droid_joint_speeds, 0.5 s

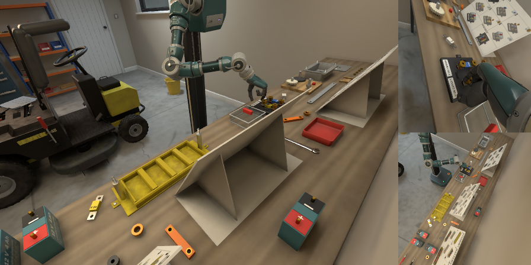R joints 18 34 -34 104 44 -61 -9, 493 -83 56, 0 0 -100, 71 70 0, 21, tips 15 23 124, 16 73 126, 6 44 74, -10 40 66, -21 39 60. Torso joints 810. Base. Camera 957 -870 488, -63 51 -58, 67 74 -8

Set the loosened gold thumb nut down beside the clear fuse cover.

[0.15, -0.06, -0.01, -0.22, 0.09, 0.01, -0.12, 0.81, 0.000, 0.000, 0.000, 0.001, 0.003, 0.000, 0.000, 0.000, 0.000, 0.000, 0.000, 0.000, 0.000, 0.000, 0.000, 0.000, 0.000, 0.000, -0.002]
